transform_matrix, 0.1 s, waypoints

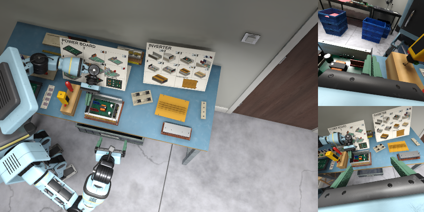R 428 -413 377, 59 58 -57, 71 -71 1, 110. L 457 -54 91, -70 -59 -41, -64 77 -2, 3. Base. Camera 349 -741 1738, 26 23 -94, 78 -62 6
right matrix: 0.400 0.706 0.585 0.428 0.408 -0.709 0.576 -0.413 0.821 0.009 -0.571 0.377; gripper: 0.110
left matrix: -0.325 -0.636 -0.700 0.457 -0.247 0.771 -0.586 -0.054 0.913 -0.017 -0.408 0.091; gripper: 0.003
base: 0.000 0.000 0.000

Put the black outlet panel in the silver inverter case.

right matrix: 0.407 0.703 0.583 0.428 0.411 -0.711 0.570 -0.413 0.816 0.007 -0.578 0.378
left matrix: -0.371 -0.635 -0.677 0.458 -0.290 0.772 -0.566 -0.053 0.882 -0.014 -0.471 0.086; gripper: 0.004
